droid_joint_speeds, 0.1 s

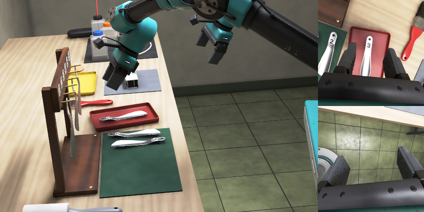R joints 10 13 127 106 -19 19, 472 -314 964, 48 -10 -87, 46 -82 34, 94. L joints -26 62 63 123 -54 80, 753 -91 939, 51 23 -83, 42 -91 1, 55. Camera 308 1402 1512, 18 -90 -40, -98 -17 -6

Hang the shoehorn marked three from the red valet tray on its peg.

[-0.01, 0.00, 0.00, 0.00, 0.00, 0.00, 0.00, 0.03, 0.04, -0.06, 0.25, -0.02, -0.19, 0.42]
